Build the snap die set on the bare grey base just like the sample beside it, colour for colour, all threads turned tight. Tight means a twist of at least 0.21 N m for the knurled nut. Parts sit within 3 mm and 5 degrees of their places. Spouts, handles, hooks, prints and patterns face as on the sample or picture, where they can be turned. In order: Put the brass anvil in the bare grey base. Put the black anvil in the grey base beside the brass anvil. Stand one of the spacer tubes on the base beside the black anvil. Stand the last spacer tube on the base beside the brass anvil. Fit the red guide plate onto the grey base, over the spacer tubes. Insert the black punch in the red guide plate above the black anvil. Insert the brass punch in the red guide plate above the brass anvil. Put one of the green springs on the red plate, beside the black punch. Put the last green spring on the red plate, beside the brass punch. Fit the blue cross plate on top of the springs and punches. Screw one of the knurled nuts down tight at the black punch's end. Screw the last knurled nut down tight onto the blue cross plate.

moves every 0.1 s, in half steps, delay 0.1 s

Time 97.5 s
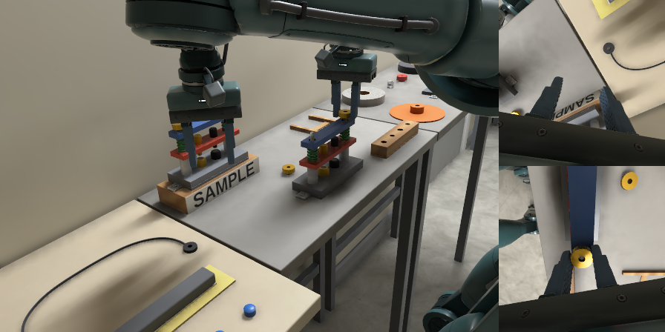C527 R543585469499600500418499557026e599507515 L478581412500600499400500493052e487507340

R499500499500614500500
R499500499500614500500
R499500499500612500500e500484497
R499500499501612501500
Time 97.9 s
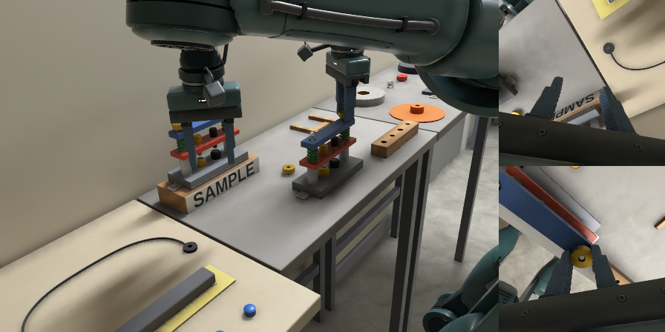C527 R543585469500600500488500599026e598506514 L478581412500600499400500493052e487507340

R499500499501614501500
R499500499499614501500
R500500500499614501500
R500500500500614500500e496484493
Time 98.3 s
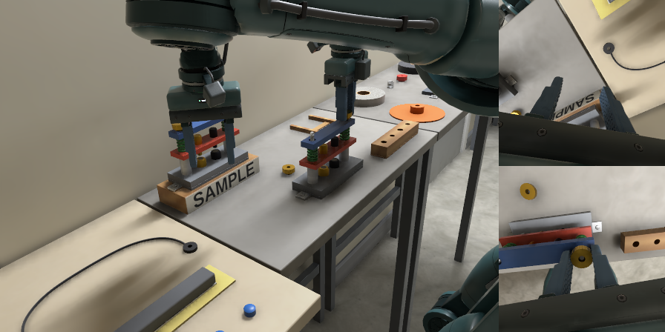C527 R543585469499600500566500575026e598503513 L478581412500600499400500493052e487507340

R500500500500614500500
R500500500500614500500
R501500499500612500500
R501500499500604500500e496482490
